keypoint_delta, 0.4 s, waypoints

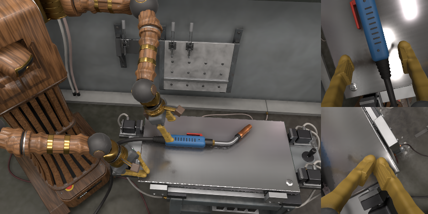R -61 898 384, 59 81 -4, -66 45 -60, 0. L 27 835 517, 38 92 -5, -11 -1 -99, 71. Camera 931, -1 81 59, 100 1 0

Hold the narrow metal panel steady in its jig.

R506507499500500500492504496 L504507494498503504494501504
